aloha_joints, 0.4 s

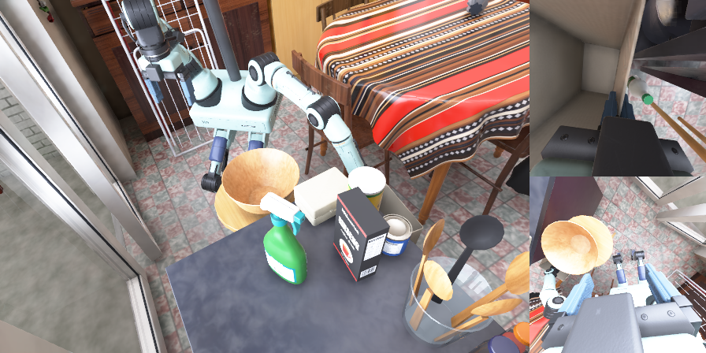R joints -45 44 6 26 -28 115 36, 358 63 1036, 0 0 -100, 0 -100 0, 94. L joints 50 69 -12 59 30 23 -44, 219 612 380, 13 9 -99, 58 -81 1, 8. Torso joints 167. Camera 974 568 1479, -62 -28 -73, -29 95 -12
[0.873, 1.209, -0.216, 1.037, 0.530, 0.399, -0.760, 0.09, -0.788, 0.771, 0.097, 0.453, -0.494, 2.010, 0.634, 1.00, 0.167]

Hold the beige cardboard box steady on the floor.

[0.777, 1.221, -0.348, 1.061, 0.630, 0.378, -0.423, 0.00, -0.788, 0.770, 0.097, 0.454, -0.494, 2.009, 0.634, 1.00, 0.167]
